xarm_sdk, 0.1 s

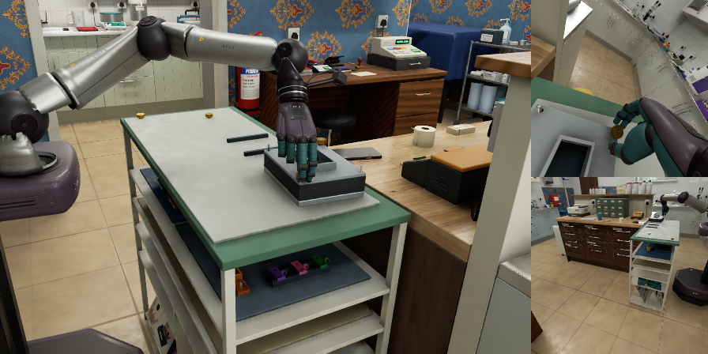R 597 -260 944, 1 1 -100, -24 -97 -2, 30, tips 15 25 124, 24 70 126, 6 70 125, -10 42 58, -22 41 53. Base. Camera 235 -1030 1294, 32 86 -40, 94 -34 2
arm.set_servo_cartesian([596.9, -259.7, 943.6, -179.1, -0.3, -13.7])
arm.set_gripper_position(263)
arm.move_thumb(15.2, 25.1, 124.0)
arm.move_index(24.0, 70.0, 125.8)
arm.move_middle(5.5, 69.6, 125.4)
arm.move_ring(-10.4, 42.2, 57.7)
arm.move_little(-22.2, 41.4, 52.7)
base.move(0.0, 0.0, 0.0)

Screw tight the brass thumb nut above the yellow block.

arm.set_servo_cartesian([594.1, -259.5, 944.2, -179.8, -0.2, 18.8])
arm.set_gripper_position(284)
arm.move_thumb(15.3, 24.0, 124.0)
arm.move_index(24.0, 70.0, 124.8)
arm.move_middle(6.5, 70.6, 125.4)
arm.move_ring(-10.4, 42.2, 61.7)
arm.move_little(-21.2, 40.4, 55.7)
base.move(0.0, -0.1, 0.0)
